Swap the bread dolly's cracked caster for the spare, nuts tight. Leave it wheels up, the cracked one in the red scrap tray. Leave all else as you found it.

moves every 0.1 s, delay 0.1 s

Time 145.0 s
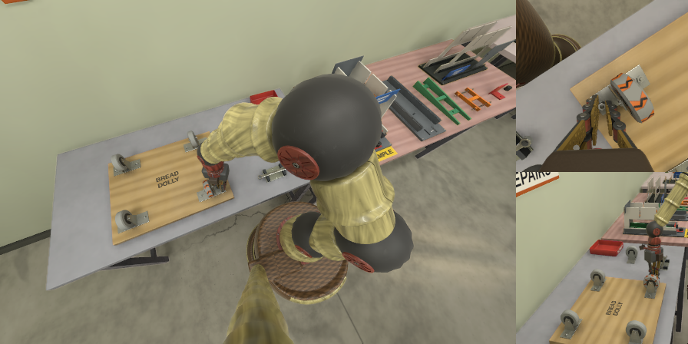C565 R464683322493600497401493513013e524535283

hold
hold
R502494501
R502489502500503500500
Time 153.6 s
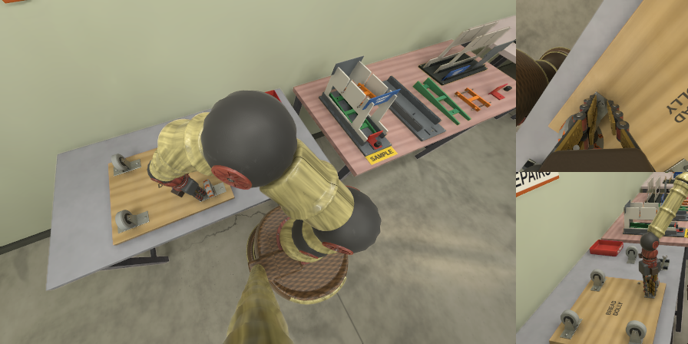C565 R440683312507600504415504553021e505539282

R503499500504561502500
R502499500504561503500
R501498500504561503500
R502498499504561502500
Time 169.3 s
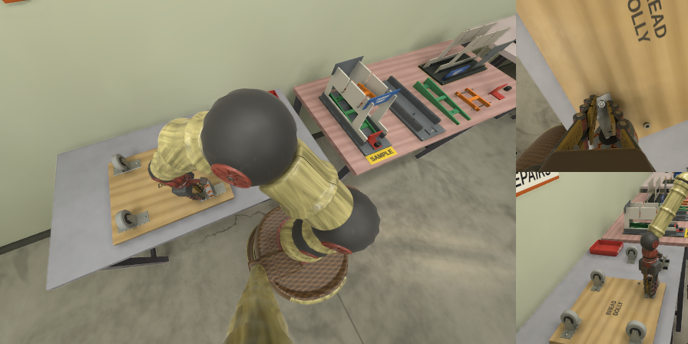C565 R441683313508600504509496600021e505539283

R501498499504560503500
R502498499504561503500
R502498499505561503500
R501498500504561502500
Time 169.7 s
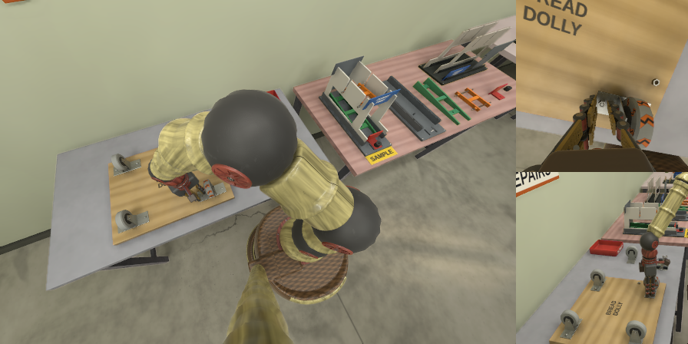C565 R441683313508600503582492557021e505539283

R501499499504561502500
R501499499504561502500
R502499499505561503500
R502498499505561503500
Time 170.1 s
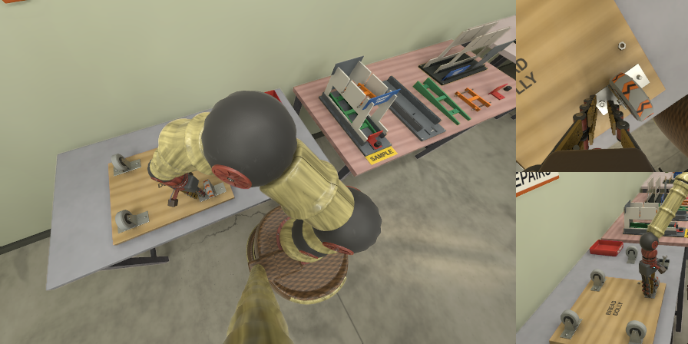C565 R441683313508600503596493473021e505539283

R502498499504559503500
R500498499503553502500
R500498500503545502500
R500498500502527501500
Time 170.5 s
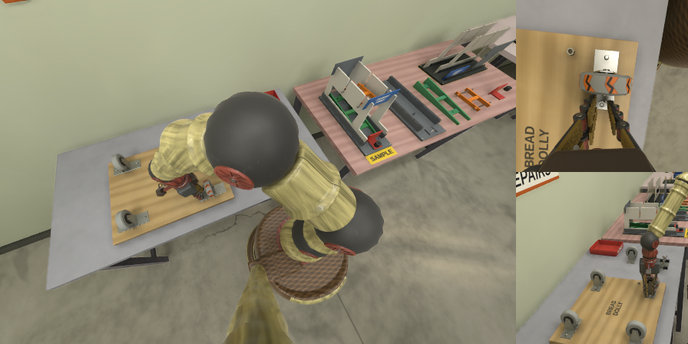C565 R441683313508600503544500410021e505539283

R501498499
hold
hold
R502503500500493500500
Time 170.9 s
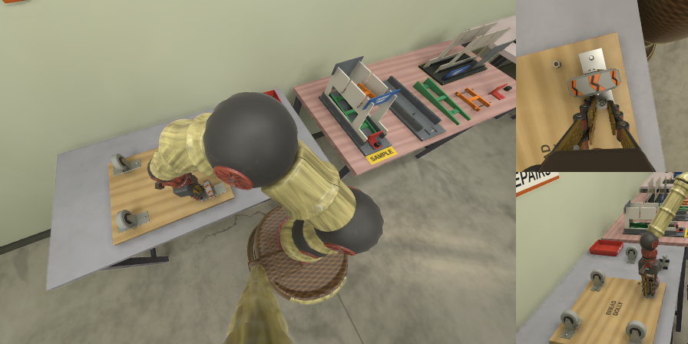C565 R441683313508600503522502402021e505540283

R503507500499487500479
R503506499499490500500
R501501499500496500500
hold
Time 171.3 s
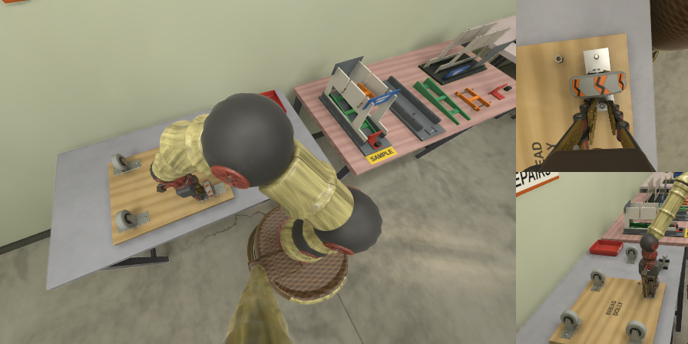C565 R441685313508600503533500406021e504540283

hold
hold
hold
hold
